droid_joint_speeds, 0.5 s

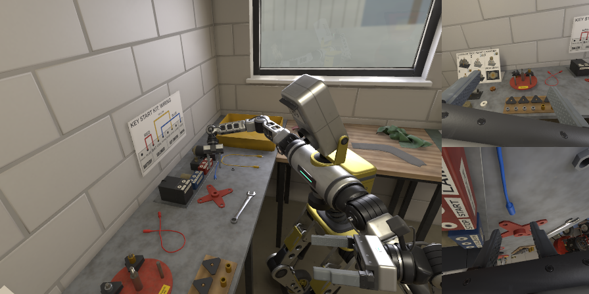R joints -36 86 30 74 -49 89 -98, 356 -491 66, 15 66 -73, -97 23 0, 48. L joints -11 61 74 126 -68 73 -26, 326 370 384, 85 -51 -12, -51 -78 -35, 110. Torso joints 369. Base. Camera 573 646 839, -20 -85 -49, -96 27 -8

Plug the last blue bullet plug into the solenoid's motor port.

[-0.03, 0.04, -0.08, -0.01, 0.08, -0.06, -0.04, 0.57, 0.00, 0.00, 0.00, 0.00, 0.00, 0.00, 0.00, 0.00, 0.000, 0.000, 0.000, 0.000]
